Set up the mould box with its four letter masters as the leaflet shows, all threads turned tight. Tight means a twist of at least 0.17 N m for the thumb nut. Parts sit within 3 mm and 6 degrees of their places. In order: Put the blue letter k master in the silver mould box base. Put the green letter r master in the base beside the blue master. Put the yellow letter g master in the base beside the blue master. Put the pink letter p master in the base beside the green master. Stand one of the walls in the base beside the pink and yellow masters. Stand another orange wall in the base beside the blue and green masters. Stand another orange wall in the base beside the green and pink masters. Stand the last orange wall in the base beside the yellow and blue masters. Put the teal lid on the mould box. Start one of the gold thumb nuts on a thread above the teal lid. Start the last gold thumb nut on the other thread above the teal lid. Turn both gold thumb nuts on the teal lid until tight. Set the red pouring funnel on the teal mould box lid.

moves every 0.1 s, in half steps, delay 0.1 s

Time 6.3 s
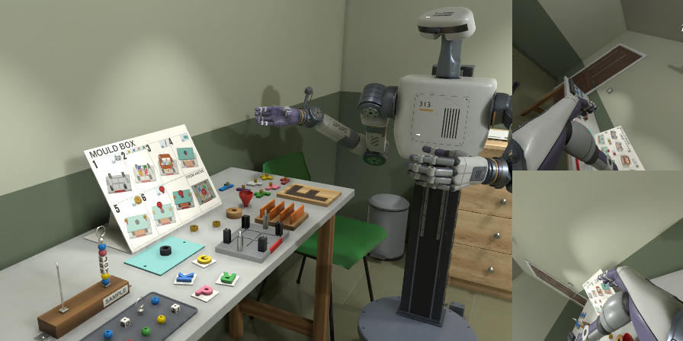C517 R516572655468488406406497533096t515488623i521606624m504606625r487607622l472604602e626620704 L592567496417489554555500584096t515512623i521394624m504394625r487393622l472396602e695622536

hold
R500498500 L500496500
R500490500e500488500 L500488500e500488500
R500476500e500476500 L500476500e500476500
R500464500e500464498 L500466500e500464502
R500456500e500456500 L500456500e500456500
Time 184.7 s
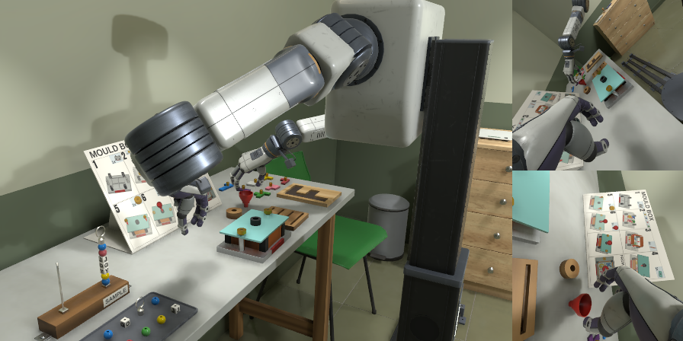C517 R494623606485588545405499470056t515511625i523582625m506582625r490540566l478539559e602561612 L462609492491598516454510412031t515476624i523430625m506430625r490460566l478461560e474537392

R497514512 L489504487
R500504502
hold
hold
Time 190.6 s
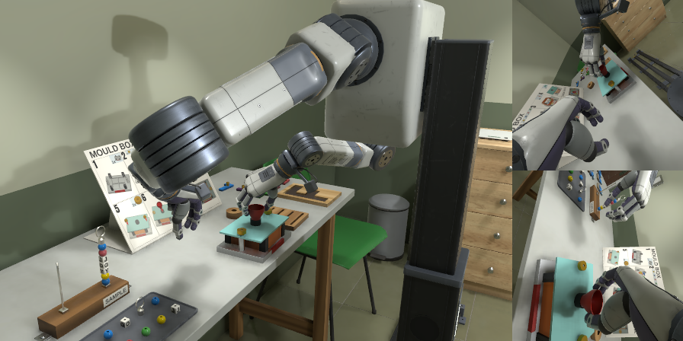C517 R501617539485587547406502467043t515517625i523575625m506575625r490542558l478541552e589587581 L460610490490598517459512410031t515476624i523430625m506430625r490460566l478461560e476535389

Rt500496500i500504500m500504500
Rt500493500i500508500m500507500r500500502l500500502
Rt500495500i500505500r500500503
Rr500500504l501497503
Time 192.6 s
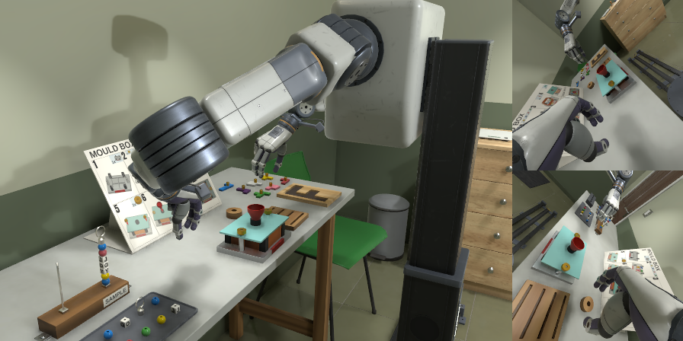C517 R510604586481597512430495429056t515511624i523582625m506582625r490540566l478539559e610541622 L460610490490598517459512410031t515476624i523430625m506430625r490460566l478461560e476535389

R513524576484478500500
R510526550490484501500
R505522523496492502500
hold
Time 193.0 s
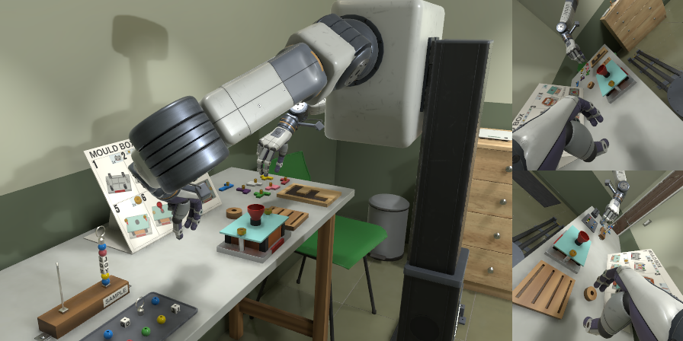C517 R513609599480598501440489421056t515511624i523582625m506582625r490540566l478539559e611538623 L460610490490598517459512410031t515476624i523430625m506430625r490460566l478461560e476535389

hold
hold
hold
hold
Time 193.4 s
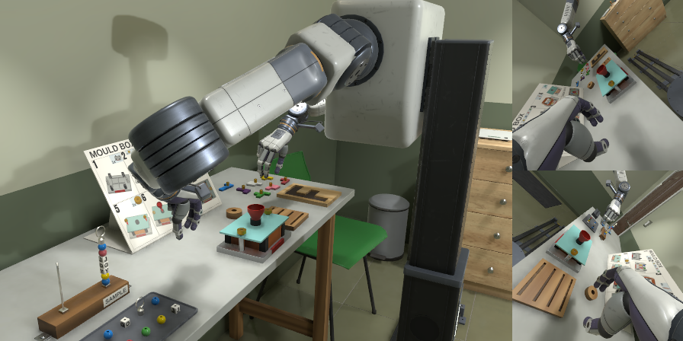C517 R513610600480598501440488421056t515511624i523582625m506582625r490540566l478539559e611538622 L460610490490598517459512410031t515476624i523430625m506430625r490460566l478461560e476535389

hold
hold
hold
hold
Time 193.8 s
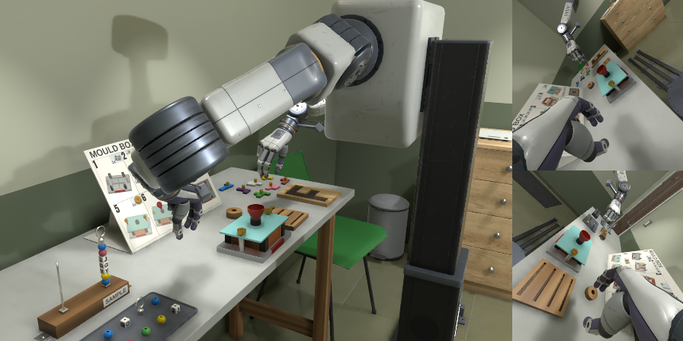C517 R513610599480598501440488421056t515511624i523582625m506582625r490540566l478539559e611538622 L460610490490598517459512410031t515476624i523430625m506430625r490460566l478461560e476535389

hold
hold
hold
hold
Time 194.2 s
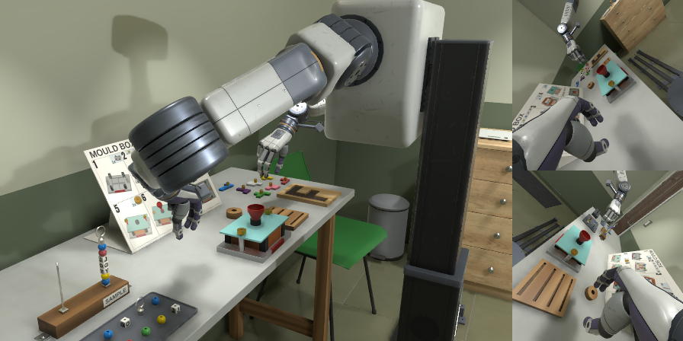C517 R513610599480598501440488421056t515511624i523582625m506582625r490540566l478539559e611538622 L460610490490598517459512410031t515476624i523430625m506430625r490460566l478461560e476535389

done
